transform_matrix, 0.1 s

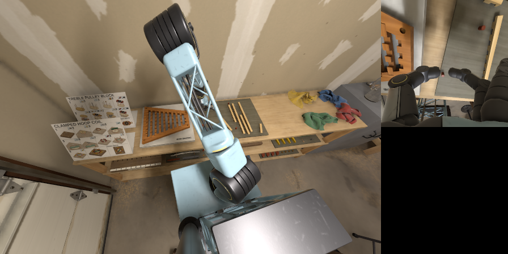R 631 -75 113, 1 -7 -100, 2 -100 7, 16, tips 0 -21 158, 30 124 158, 0 19 160, -30 124 157. Base. Head -16 57. Camera 7 185 929, 52 -15 -84, -27 -96 0
matrix: 1.000 0.017 0.006 0.631 0.017 -0.997 -0.069 -0.075 0.005 0.070 -0.998 0.113; gripper: 0.016; thumb: 0.000 -0.021 0.158; index: 0.030 0.124 0.158; middle: 0.000 0.019 0.160; ring: -0.030 0.124 0.157
base: 0.000 0.000 0.000
head: -0.278 1.001

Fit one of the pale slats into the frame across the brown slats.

matrix: 0.997 0.078 0.006 0.619 0.078 -0.993 -0.086 -0.145 -0.001 0.086 -0.996 0.112; index: 0.030 0.124 0.157; ring: -0.030 0.124 0.158
